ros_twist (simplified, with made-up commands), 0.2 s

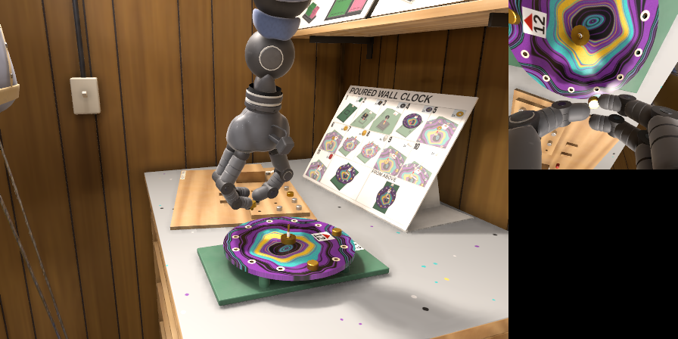R 580 -153 89, -6 21 -98, -98 -20 2, 4, tips 0 -16 158, 15 16 161, -15 5 158. Camera 384 -804 337, 29 92 -27, 95 -30 0

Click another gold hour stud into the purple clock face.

twist: {linear: {x: -0.126, y: -0.194, z: -0.009}, angular: {x: 0.00, y: 0.00, z: 0.00}}
gripper: {position: 0.000}
thumb: {thumb_x: 0.000, thumb_y: 0.000, thumb_z: 0.000}
index: {index_x: 0.000, index_y: 0.000, index_z: 0.000}
middle: {middle_x: 0.000, middle_y: 0.000, middle_z: 0.000}
